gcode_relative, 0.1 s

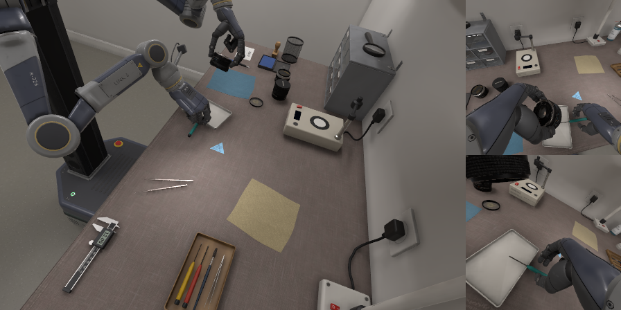R 465 -22 43, 2 18 -98, 100 -9 0, 22, tips 15 29 124, 24 65 125, 7 66 125, -10 40 66, -22 39 60. L 487 104 199, -15 -50 -85, -96 -12 25, 55, tips 15 -14 124, 24 -83 125, 6 -84 125, -10 -43 55, -22 -42 51. Camera 685 -605 596, -8 65 -75, 94 30 16

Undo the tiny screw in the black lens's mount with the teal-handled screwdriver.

T2 G91 G1 X0.0 Y0.0 Z0.0 A0.0 B0.0 C0.0 S39.7
